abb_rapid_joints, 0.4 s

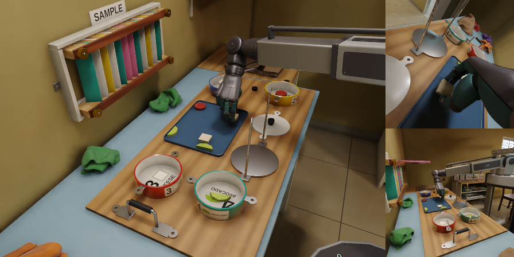R joints 42 79 219 33 -96 -117, 574 -352 65, 0 0 -100, 29 96 0, 32, tips 15 21 122, 24 68 123, 6 68 123, -8 29 68, -17 31 59. Torso joints 694. Base. Camera 629 539 640, 8 -81 -58, -100 -8 -2
MoveAbsJ [42.3,79.4,218.9,33.1,-96.4,-116.7], vmax, fine, tool0;
g_MoveTo 32.0;
Set_thumb [15.1,20.9,122.0];
Set_index [23.8,68.2,123.2];
Set_middle [6.4,67.7,123.2];
Set_ring [-8.0,28.7,67.9];
Set_little [-16.8,30.9,59.3];
Set_torso [694.2];
Set_base [0.0,0.0,0.0];

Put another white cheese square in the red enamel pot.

MoveAbsJ [35.8,82.1,204.1,35.3,-93.1,-106.9], vmax, fine, tool0;
g_MoveTo 17.0;
Set_thumb [15.2,29.0,120.2];
Set_index [23.4,64.7,122.7];
Set_middle [6.2,62.9,121.2];
Set_ring [-8.0,28.7,64.9];
Set_little [-16.5,31.3,59.7];
Set_base [0.2,0.0,0.0];
